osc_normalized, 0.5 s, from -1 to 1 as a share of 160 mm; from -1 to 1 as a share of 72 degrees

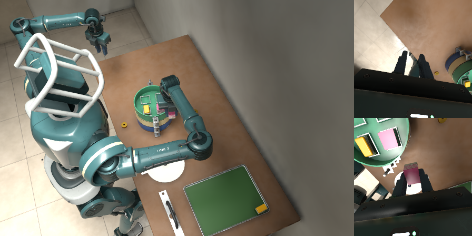R 420 -82 191, 0 0 -100, 87 -50 0, 29. L 364 398 227, 0 -1 -100, 41 -91 0, 28. Base. Camera -53 -742 1435, 32 42 -85, 78 -62 -1

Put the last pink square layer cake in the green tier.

[-0.085, 0.728, 0.145, -0.003, 0.001, 0.006, 0.50, 0.000, 0.000, 0.000, 0.000, 0.000, 0.000, 0.50, 0.000, 0.000, 0.000]
